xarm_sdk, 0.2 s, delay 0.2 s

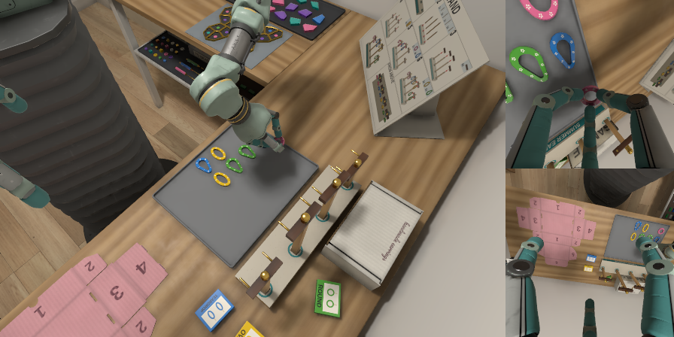R 452 23 436, 0 0 -100, 0 100 0, 142, tips 0 -82 147, 71 41 147, -71 41 147. L 365 447 69, 17 51 -85, -53 77 36, 23, tips 0 20 145, 17 -9 145, -17 -9 146. Base. Camera 742 191 690, -46 23 -86, 50 87 -3
right.set_servo_cartesian([452.5, 22.6, 435.6, -179.9, -0.1, -180.0])
right.set_gripper_position(850)
right.move_thumb(0.0, -81.8, 146.7)
right.move_index(70.7, 40.8, 146.7)
right.move_middle(-70.7, 40.8, 146.7)
left.set_servo_cartesian([365.3, 447.3, 68.6, 157.1, 23.3, -155.1])
left.set_gripper_position(140)
left.move_thumb(0.0, 19.9, 145.4)
left.move_index(17.5, -9.2, 145.3)
left.move_middle(-17.1, -9.4, 145.6)
base.move(0.0, 0.0, 0.0)

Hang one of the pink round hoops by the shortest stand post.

right.set_servo_cartesian([452.4, 22.4, 435.7, -179.9, -0.2, -180.0])
left.set_servo_cartesian([394.4, 466.4, 77.4, 141.2, 26.0, -175.4])
left.set_gripper_position(52)
left.move_thumb(0.0, 18.0, 144.1)
left.move_index(12.6, -7.6, 143.5)
left.move_middle(-12.2, -6.9, 143.6)
base.move(0.1, -0.1, 0.0)
